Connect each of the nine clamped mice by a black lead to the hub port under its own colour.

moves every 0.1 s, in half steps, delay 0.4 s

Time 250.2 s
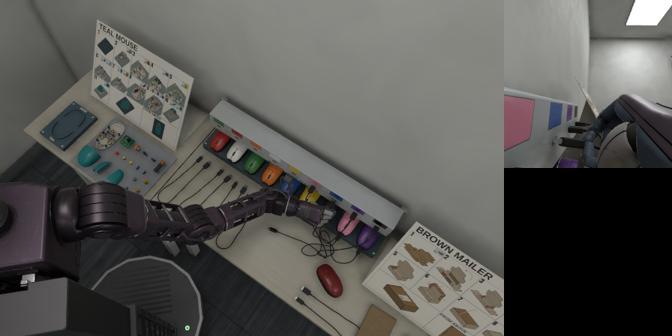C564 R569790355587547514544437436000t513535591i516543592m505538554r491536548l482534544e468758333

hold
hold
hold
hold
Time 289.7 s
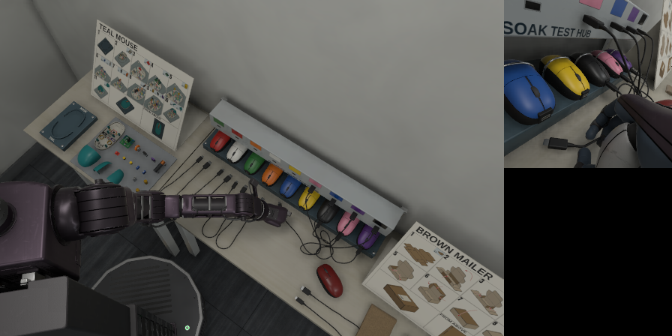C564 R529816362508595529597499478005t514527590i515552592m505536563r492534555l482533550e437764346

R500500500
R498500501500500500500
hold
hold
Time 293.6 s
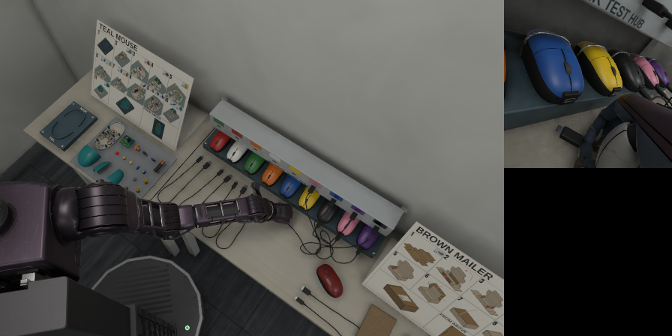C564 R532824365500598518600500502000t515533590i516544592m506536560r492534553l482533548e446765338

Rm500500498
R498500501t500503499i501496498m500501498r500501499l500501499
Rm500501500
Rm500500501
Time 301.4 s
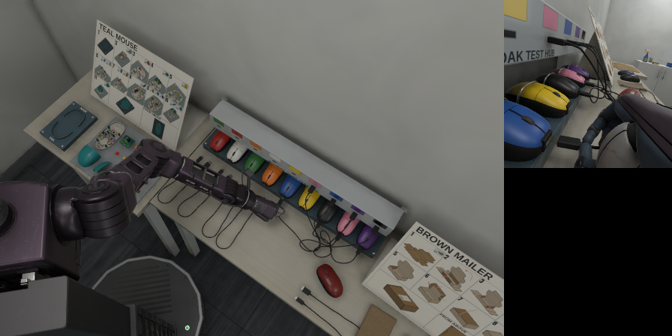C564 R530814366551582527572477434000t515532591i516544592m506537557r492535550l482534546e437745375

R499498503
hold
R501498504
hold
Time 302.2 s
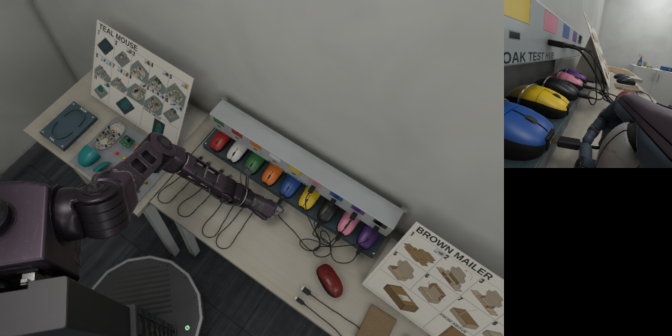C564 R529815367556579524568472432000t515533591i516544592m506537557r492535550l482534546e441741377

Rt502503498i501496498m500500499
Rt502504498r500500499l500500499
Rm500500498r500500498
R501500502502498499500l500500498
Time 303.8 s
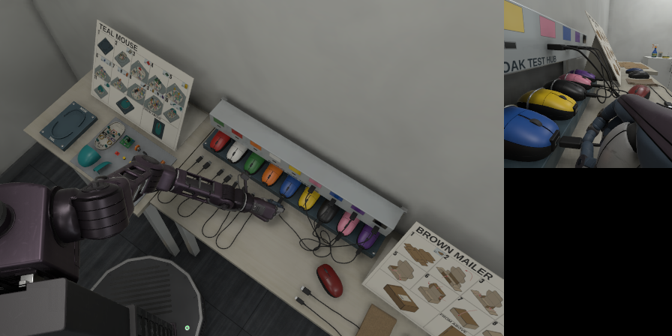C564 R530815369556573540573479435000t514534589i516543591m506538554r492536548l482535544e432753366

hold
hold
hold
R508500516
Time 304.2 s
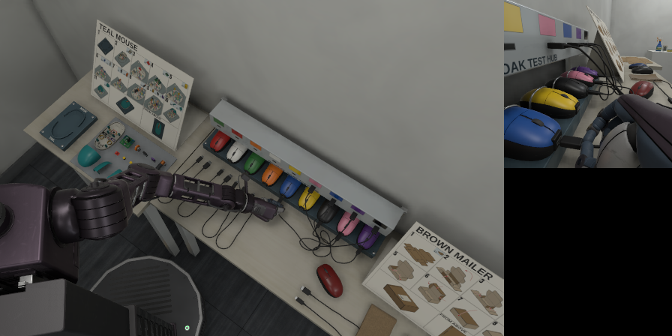C564 R530815369554573543575483436000t514534589i516542590m506538554r492536548l482535544e431755363

R510500518
R511500519
R512500521
hold
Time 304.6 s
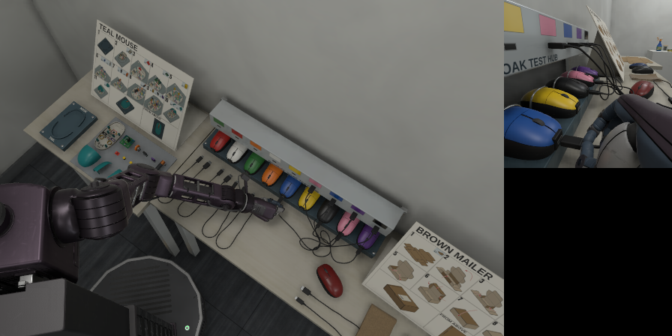C564 R530815369554573543575483436000t514534589i516542590m506538554r492536548l482535544e431755363

R509500518
hold
hold
R503500509
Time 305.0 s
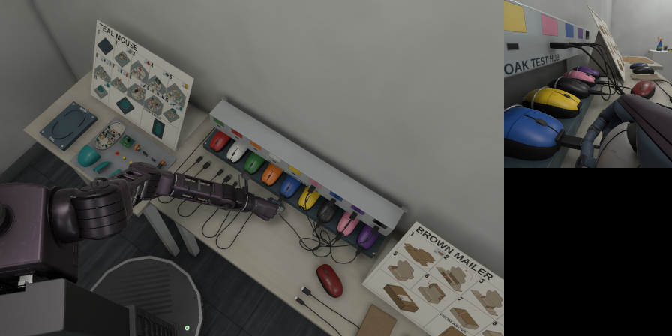C564 R530815370554573543575482436000t514534589i516542590m506538554r492536548l482535544e432755363

R499498503500500500500t501500500i500500501m500500502r500500501l501499501
R498500501t500496501i499506502m500499504r500497503l501499502
R498498501t500493501i498510502m500499507r500499504l501498505
R497494497t500492501i498510502m500500504r500499503l500499504
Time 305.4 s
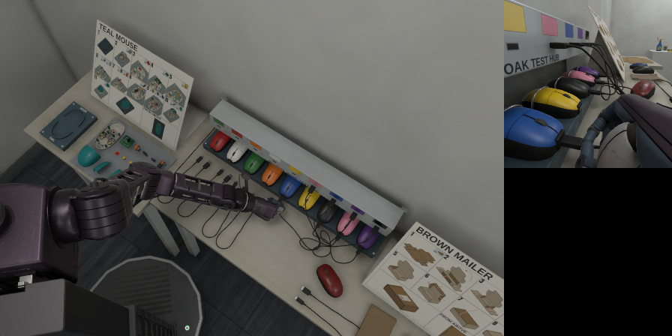C564 R530815370554573543575482436000t514534589i516542590m506538554r492536548l482535544e432754364

R495488491t501492502i499510502r500500502
R489476487i499504500m499500502r500500502
R483466487498500501500t500499501i500501500m499499503l500500501
R467466490491496512500t500501500i500499500r500500502l500500501e456506484
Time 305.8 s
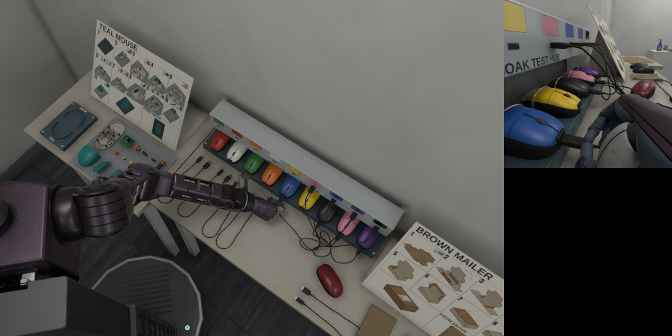C564 R530815370554573543575483436000t514532589i516545590m506537558r492534551l482533546e430755363

R449474499481490524500m500500501e453496498
R426486507473484537500i500499500r500500502e450478522
R415496513467482544500e458460549
R412508514463482547500e468444566
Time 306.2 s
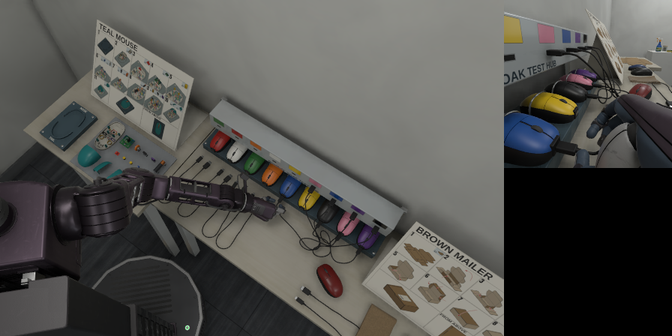C564 R528811368553573542575482436008t515525591i515554592m505537561r492534553l482533549e426757360

R418518514462482543500e485438571
R437528514470486534500e500444561
R460536514478490522500e517458547
R483536512e527472535
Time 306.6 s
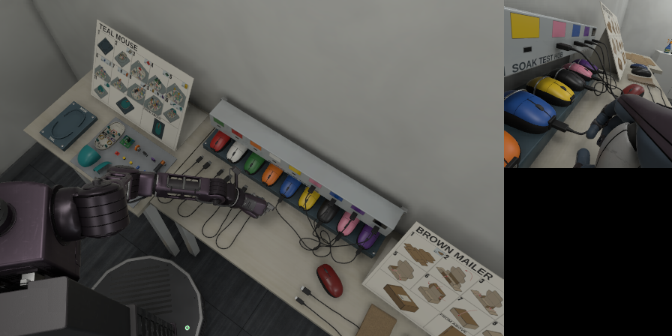C564 R516808369534588534583489445006t515526591i515553592m505536562r492534555l482533550e417754362

R497532510e530480525
R499520504
R501508502
hold
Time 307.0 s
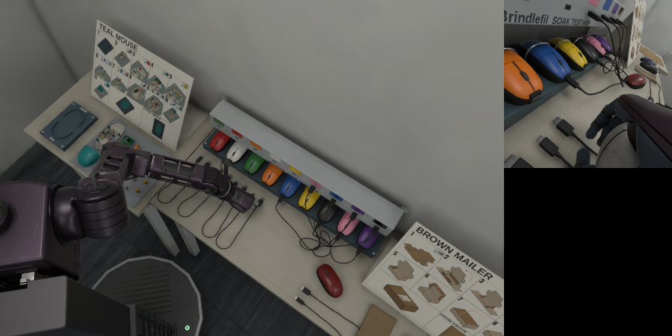C564 R503813371510598517589499454006t515526591i515553592m505536562r492534556l482533550e416744374

hold
hold
R501504497500506500500t500501499i500498499
R502510499499514503500t500503498i501495498m500500498r500500498l500500498e533472529
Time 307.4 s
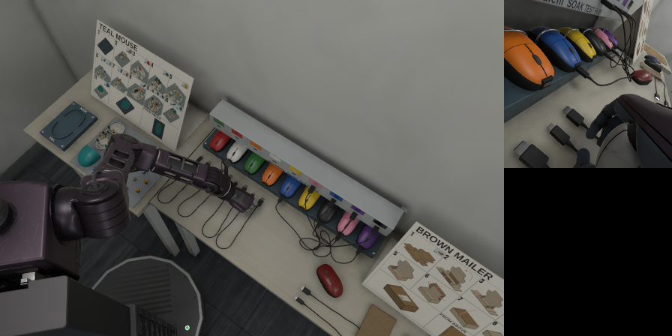C564 R503818372509598516589499455006t515526591i515553592m505536562r492534556l482533550e419741377

R501514502499520503500t500500499i500498499m500501500r499500500l501500500e553456541
R502516506501522502500t500502499i500497499m500500499r500500498l500500499
R499520504500516500500t500499501i500502501m500500501r500500501l500500501
R501520504500510500500m500500501e532490508
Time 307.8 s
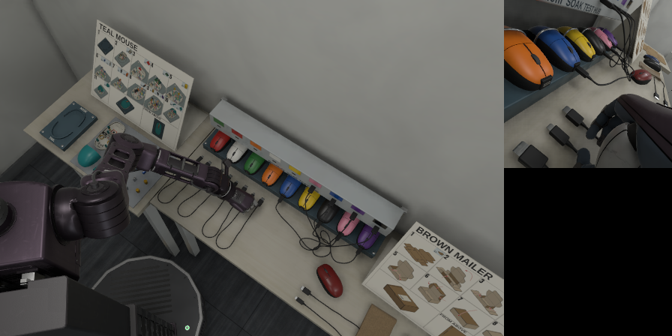C564 R503819372509598515588499453005t515526590i515552592m505536562r492534556l482533550e420741377

R503516508e515508495
R508510510e505514490
Re504508494
hold
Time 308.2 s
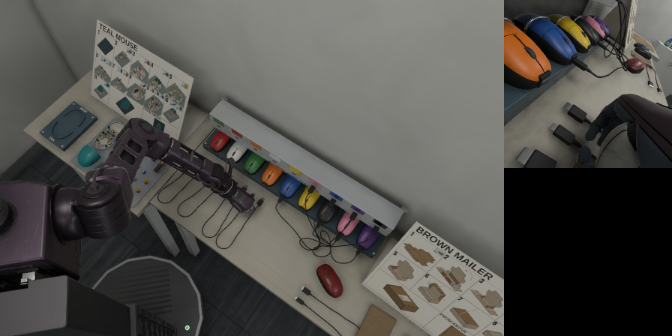C564 R503822373510599514582500443003t515528590i515551591m505536561r492534555l482533549e430734384

hold
Ri499500500
hold
Rt500505500i500495500
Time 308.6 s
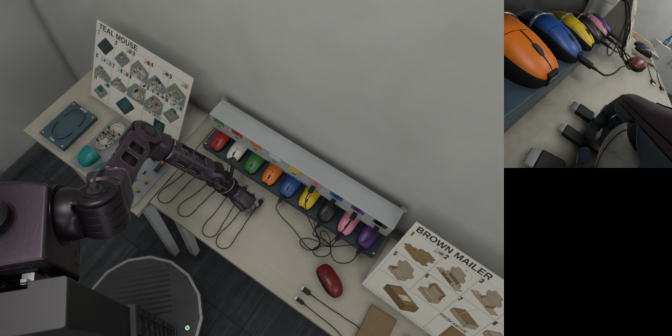C564 R504824374510599514581500442004t515527590i515552591m505537562r492534555l482533550e432735383

hold
hold
Ri501495500
Rt500502500
Ri501496500
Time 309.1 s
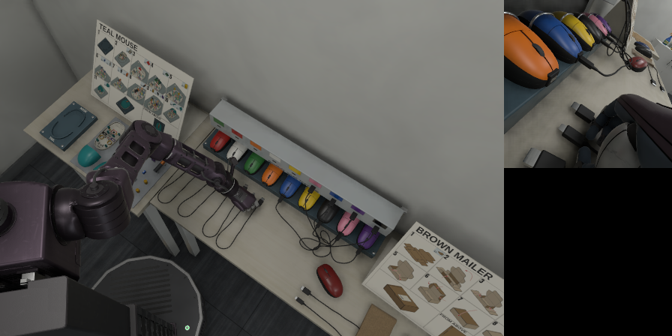C564 R505824374510599514581500442002t515529590i515550591m505537562r492534555l482533550e432735383

Rt500503501i500496500
Ri500496499
Rt499504500i500495499
Rt500501499i500498499
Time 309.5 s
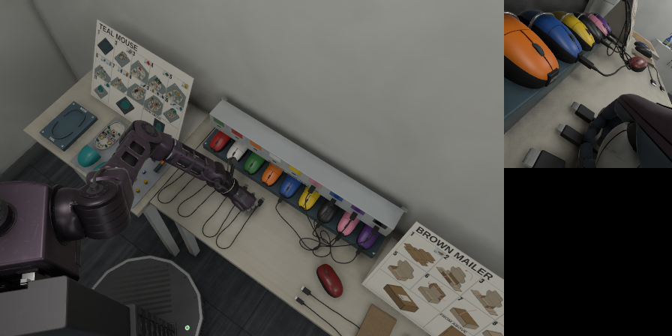C564 R505824374510599514581500442000t515532590i516545591m505537562r492534555l482533550e432735383

Rt500504497i501495497m500500498r500500498l501500499
Rm500500497l501500498
R498502501508500497500i501495497r500500497e494506494
R497502499517500488500m500500497l500500498e473522484
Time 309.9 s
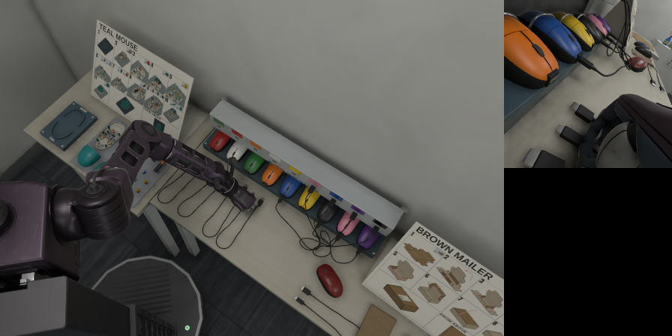C564 R505824374510599514581500442000t515533591i516544592m505537562r492534555l482533550e432735383

R497500497525500481500r500500498l500500498
R499500496530500477500m500500497r500500498e440558449
R497500499526500483500r500500498l500500498
R498500501516500490500m500500497r500500498
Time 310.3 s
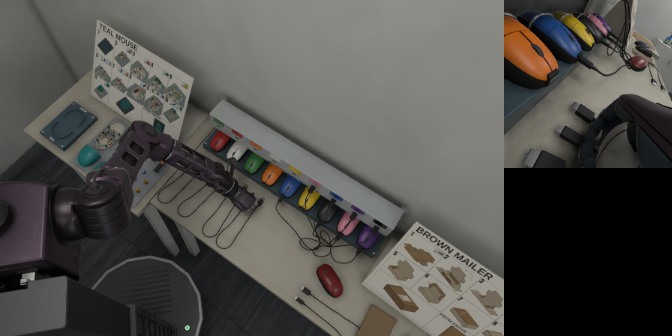C564 R505824375511598516581501442000t515533590i516544591m505537559r492534553l482533548e431735383

Rl500501498
Ri501496498r500501499l500501499
Rt500503499i501497499m500500501l500501500
R499498498
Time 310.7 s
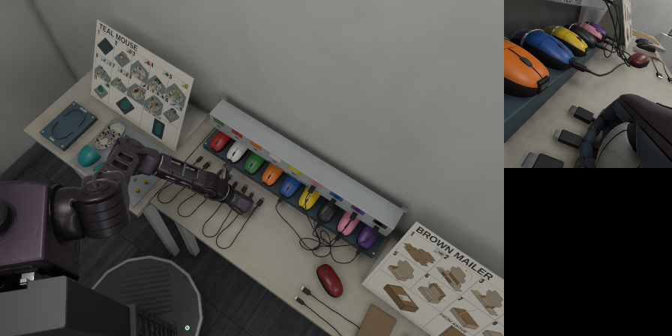C564 R505824375522592532581501442000t515533590i516544592m505537556r492534551l482533546e422744375

R497490497m500500502r500500501l500500501
R495476493
R492462484e476492504
R492450477e473486507
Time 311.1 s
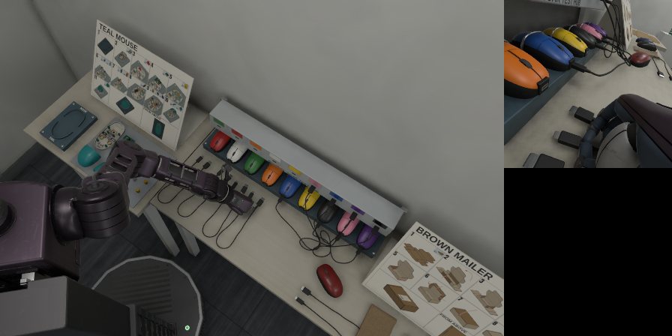C564 R505824375523592533581501442000t515533590i516544592m505537555r492535550l482534545e421745374

R503434473502500499500e488476519
R520418474e506466530
R537404472503502501500e529452545
R543398472503502501500e536456542
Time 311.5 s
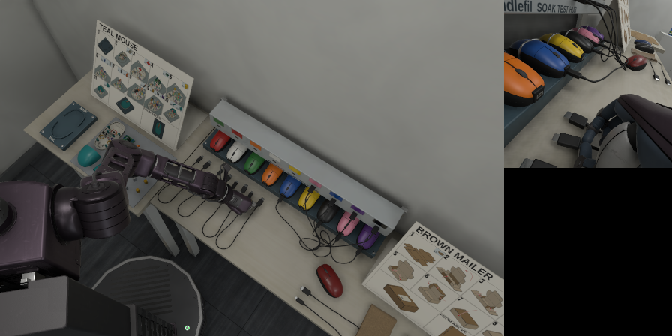C564 R504819373523592533581501442000t515532591i517544592m505537557r492534550l482534545e418744374

R545392471503502501500e538462535
R545398471503502501500
R557416463503502501500
R571448454503502501500
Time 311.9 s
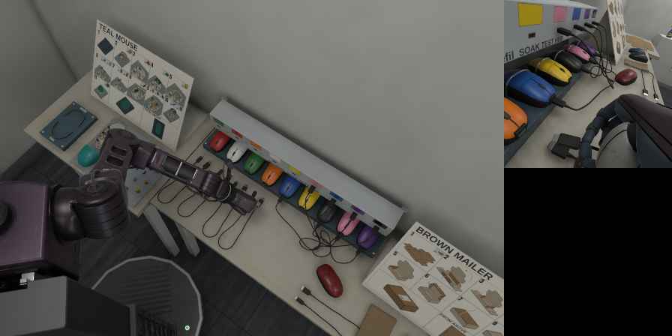C564 R508804368523591534581502441000t515532591i517544592m505537557r492534551l482534545e418738379

R578500449503500501500
R576546452504500501500
R564582459504500501500
R552596467503502501500
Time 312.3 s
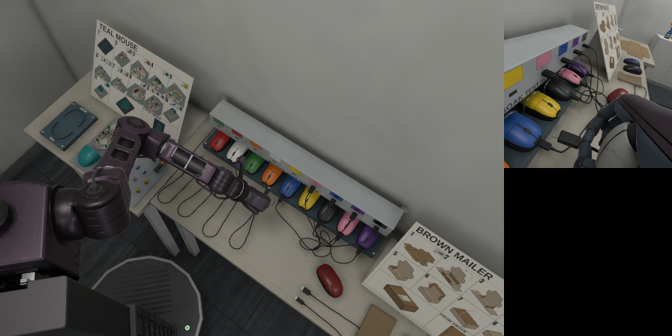C564 R518786363522591535580504441000t515532591i517544592m505537557r492534551l482534545e426732384

R538602474503502501500
R531598481503502501500t500504498i500496498
R525578493i500496497
R524556507t500505498i500495497m500500499r500501499l500500499
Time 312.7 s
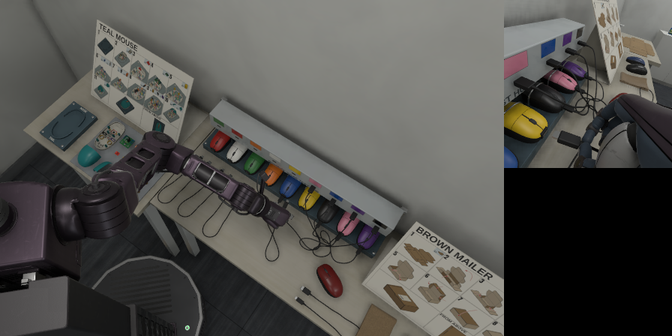C564 R532795354521590537580506441000t515532591i517544592m505537557r492534551l482534545e441740378

R522530520m500500498
R519514523t500504498i501496498r500501498
R510504518t500503498i501497498r500500499
Rm500500501r499500500l501500501
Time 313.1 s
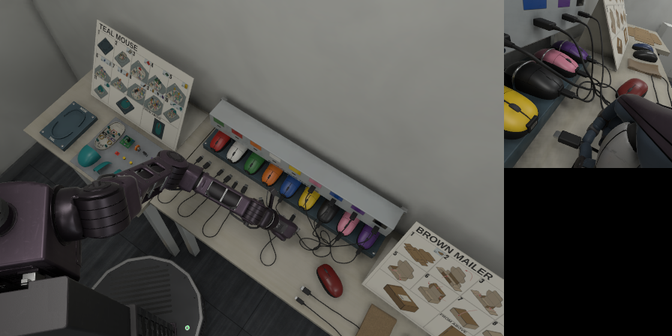C564 R538812352521590538580507440000t515532591i516544592m505537557r492534551l482534545e449748368

R498498501r500499501
Rm500500502
Rt500503499r500500501
hold
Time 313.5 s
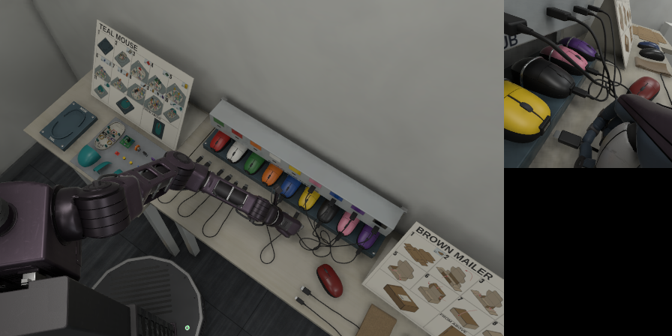C564 R542815355521590538580507440000t515532591i516544592m505537555r492535549l482534545e454747367

R500498500503502501500
R503498503503506503500
R506498506506510506500
R507498508
R505498507
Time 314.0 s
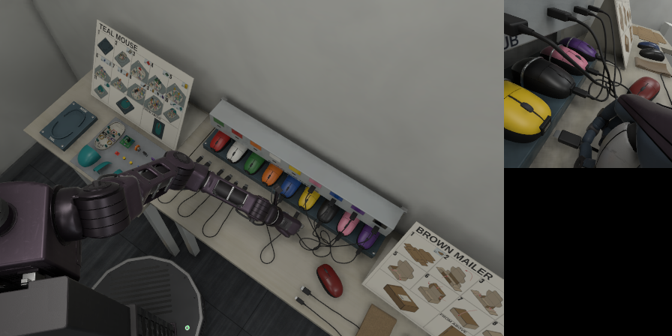C564 R542815355521590538580507440000t515532591i516544592m505537557r492535550l482534546e454747367

R502498506
R502498506
R502498506
R502498506
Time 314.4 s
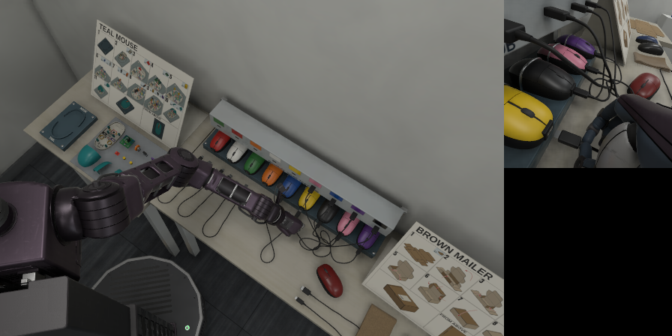C564 R543815357520589540577511437000t515532591i516544592m505537557r492535550l482534546e457745369

hold
hold
Ri500496498
Rt500504498
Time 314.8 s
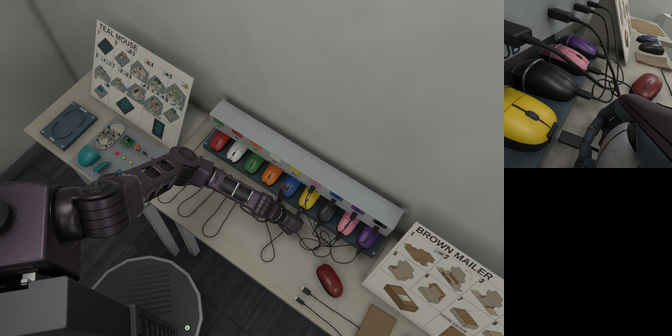C564 R544815358520589540576511437000t515532591i516544592m505537557r492535550l482534546e458744369

Rm500500499r500500499
R501500502505500496500t501505498i501495497m500500498l500500499
R501500502514502491500r500501498
R499502504521502486500
R500500506522504484500l500501499
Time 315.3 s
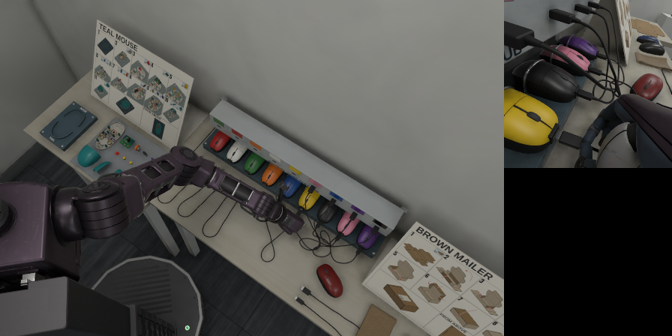C564 R544815358520589540576511437000t514532591i516544592m505537557r492535550l482534546e458744369

R501502510523504486500
R505500513521506486500m500501499
R504502518518504490500
R505500520511504494500
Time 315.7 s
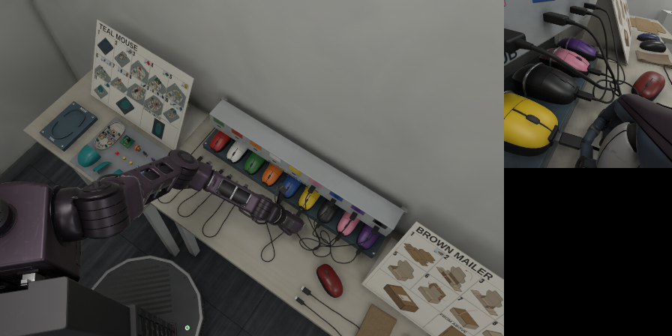C564 R544815358524586546576512437000t514533590i516544592m506537555r492536549l482534545e456747367

R505502521506504498500
R505502521
R505502520
hold
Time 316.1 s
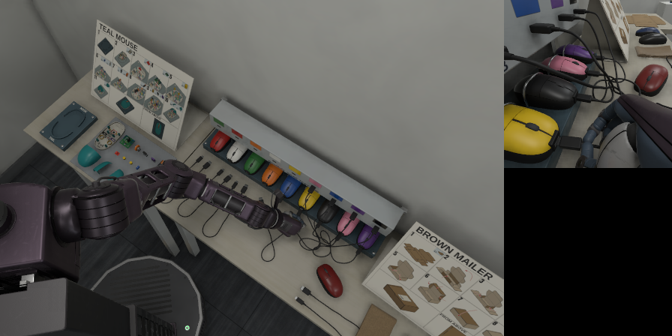C564 R545815358533577555575514436000t514534590i516544591m506538554r492536548l482535544e453751363

hold
hold
R504502518
R503502520500500500500
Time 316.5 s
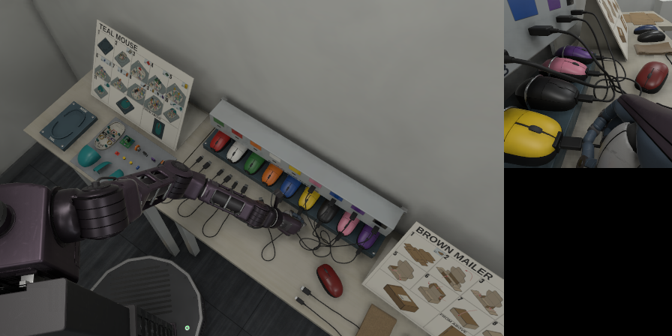C564 R545815359535575556574515434000t513534589i516543590m506538554r492536548l482535544e453751363

R503504520500502500500
R502504523
hold
hold
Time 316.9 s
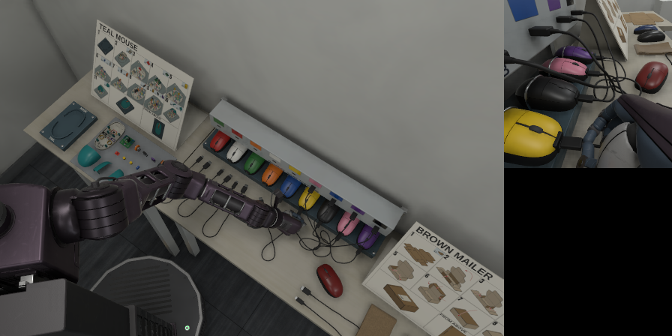C564 R545815359535575556574515434000t513534589i516543590m506538554r492536548l482535544e453751363

R505504521
hold
hold
R501500510500500500500
R499500503t502499500i500500501m500500501r500499501l500499501
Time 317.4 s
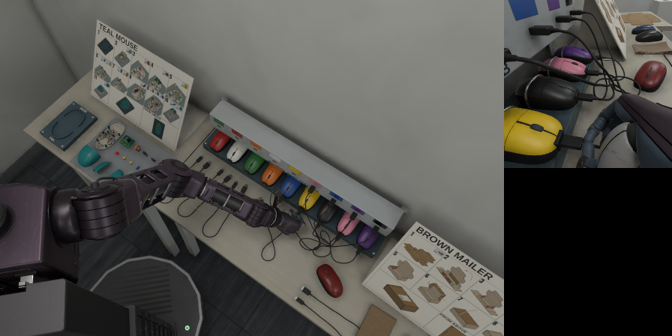C564 R545815360536575555573514433000t513534589i516543590m506538554r492536548l482535544e453751364

R500500500t501492501i499508502m500499503r500500503l501499503
R498498501t501487501i498514501m500499505r500499504l501498505
R497494497t500486502i498516502l500499503
R492486494t501488502i499511501m500500505l500500502
R486472486t500495500i499504500m500500504r500500502l500500502
R483460481498498501500t500499500i499500500
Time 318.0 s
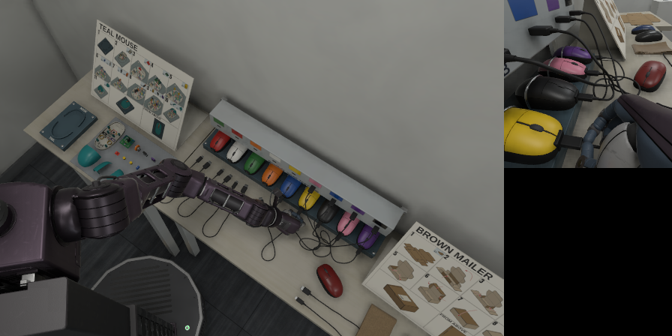C564 R545815360536575556573514433000t514533589i516544590m506538555r492535549l482534545e452751364

R477460472486490503500t500502500i500499500e484492514
R473470465470480506500r500500501
R468480458458472508500r500499501
R464488451455468510500
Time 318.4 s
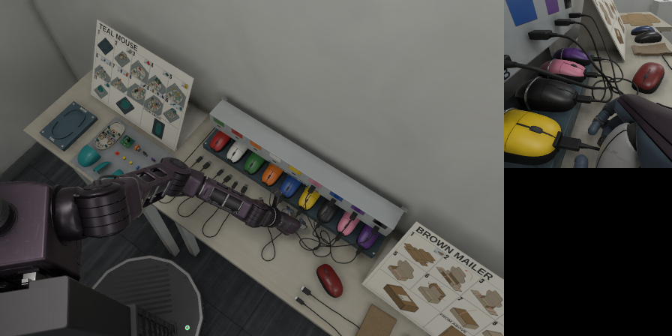C564 R544813359536575556573514433016t514519591i514559592m506537561r492535553l482533549e450751365

R459492438460460508500
R457496426468452507500
R459498419477450506500
R462500422483452506500
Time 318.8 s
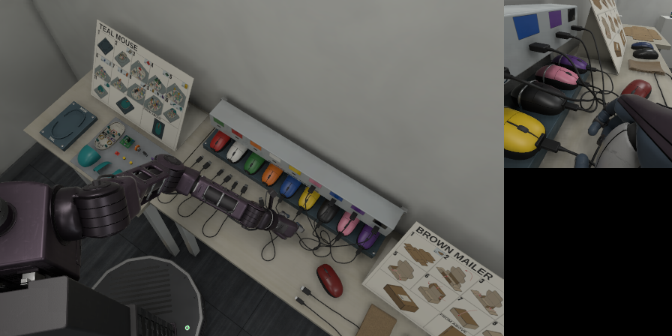C564 R539807352528584547579507440014t514521591i514558592m506537562r492535555l482533550e447751366

R470502438487462505500
R479502459491474503500
R489500481496488501500
hold
